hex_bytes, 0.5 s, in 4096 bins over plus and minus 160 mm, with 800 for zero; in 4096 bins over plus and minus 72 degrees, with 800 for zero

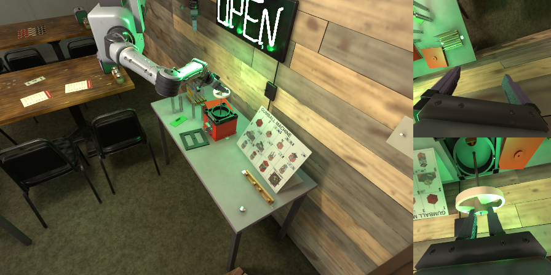R 91 788 1232, 61 71 35, -49 0 87, 26. L -89 642 1840, 0 100 0, -5 0 100, 94. Base. Camera 1854, 0 70 72, 100 0 0

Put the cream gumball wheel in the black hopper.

86E800874800800800FFF800800800800800800000800800800
